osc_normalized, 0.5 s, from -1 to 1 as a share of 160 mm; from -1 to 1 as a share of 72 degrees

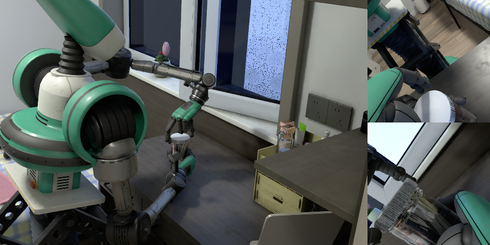R 488 136 80, 14 99 6, 99 -14 2, 27, tips 15 21 123, 21 68 124, 4 59 124, -12 64 121, -27 77 108. L 484 107 153, -1 -1 -100, 100 1 -1, 86, tips 14 3 124, 24 -97 126, 7 -98 125, -10 -41 60, -22 -40 54. Base. Camera -364 -1079 781, 55 75 -37, 82 -58 3

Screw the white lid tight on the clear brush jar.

[0.000, 0.000, 0.000, 0.000, 0.000, 0.000, 0.74, 0.000, 0.000, 0.000, 0.000, 0.000, 0.000, 0.000, 0.000, 0.000, 0.000, 0.000, 0.000, 0.000, 0.000, 0.000, 0.001, 0.014, 0.003, 0.003, 0.000, 0.453, -0.72, 0.000, -0.007, 0.000, -0.002, 0.007, 0.000, 0.000, 0.007, 0.000, 0.001, -0.001, 0.016, -0.001, 0.003, 0.017, 0.000, 0.000, 0.000]
